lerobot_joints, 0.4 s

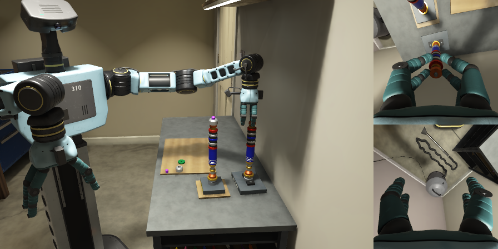R joints 108 35 -96 82 -76 97 136, 529 -172 313, 0 0 -100, 0 100 0, 112, tips 19 -66 131, 19 66 131, -19 66 131, -19 -66 131. L joints 77 62 -50 61 -110 111 123, 505 528 283, 0 0 -100, -64 77 0, 13, tips 19 16 129, 19 -13 128, -19 -19 130, -19 20 131. Torso joints 693. Base. Camera 1081 -300 658, -70 62 -36, 67 74 -2
{"right_j1.pos": 107.7, "right_j2.pos": 35.5, "right_j3.pos": -95.5, "right_j4.pos": 81.7, "right_j5.pos": -76.4, "right_j6.pos": 96.8, "right_j7.pos": 136.3, "right_grip.pos": 100, "right_thumb_x.pos": 18.6, "right_thumb_y.pos": -65.8, "right_thumb_z.pos": 131.2, "right_index_x.pos": 18.6, "right_index_y.pos": 65.7, "right_index_z.pos": 131.2, "right_middle_x.pos": -18.6, "right_middle_y.pos": 65.7, "right_middle_z.pos": 131.2, "right_ring_x.pos": -18.6, "right_ring_y.pos": -65.7, "right_ring_z.pos": 131.2, "left_j1.pos": 77.2, "left_j2.pos": 61.6, "left_j3.pos": -50.4, "left_j4.pos": 60.6, "left_j5.pos": -110.1, "left_j6.pos": 110.8, "left_j7.pos": 123.0, "left_grip.pos": 11, "left_thumb_x.pos": 18.6, "left_thumb_y.pos": 16.0, "left_thumb_z.pos": 129.2, "left_index_x.pos": 18.6, "left_index_y.pos": -12.8, "left_index_z.pos": 128.3, "left_middle_x.pos": -18.6, "left_middle_y.pos": -19.0, "left_middle_z.pos": 130.2, "left_ring_x.pos": -18.6, "left_ring_y.pos": 20.1, "left_ring_z.pos": 130.5, "t1.pos": 693.2, "forward.pos": 0.0, "left.pos": 0.0, "turn_left.pos": 0.0}

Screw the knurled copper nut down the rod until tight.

{"right_j1.pos": 107.6, "right_j2.pos": 35.4, "right_j3.pos": -95.5, "right_j4.pos": 81.5, "right_j5.pos": -76.5, "right_j6.pos": 96.8, "right_j7.pos": 136.2, "right_grip.pos": 100, "right_thumb_x.pos": 18.6, "right_thumb_y.pos": -65.8, "right_thumb_z.pos": 131.2, "right_index_x.pos": 18.6, "right_index_y.pos": 65.7, "right_index_z.pos": 131.2, "right_middle_x.pos": -18.6, "right_middle_y.pos": 65.7, "right_middle_z.pos": 131.2, "right_ring_x.pos": -18.6, "right_ring_y.pos": -65.7, "right_ring_z.pos": 131.2, "left_j1.pos": 80.2, "left_j2.pos": 62.1, "left_j3.pos": -54.3, "left_j4.pos": 56.6, "left_j5.pos": -109.5, "left_j6.pos": 109.3, "left_j7.pos": 61.1, "left_grip.pos": 11, "left_thumb_x.pos": 18.6, "left_thumb_y.pos": 16.0, "left_thumb_z.pos": 129.2, "left_index_x.pos": 18.6, "left_index_y.pos": -12.9, "left_index_z.pos": 128.2, "left_middle_x.pos": -18.6, "left_middle_y.pos": -13.0, "left_middle_z.pos": 128.0, "left_ring_x.pos": -18.6, "left_ring_y.pos": 13.2, "left_ring_z.pos": 128.3, "t1.pos": 693.2, "forward.pos": -0.1, "left.pos": -0.1, "turn_left.pos": 0.0}
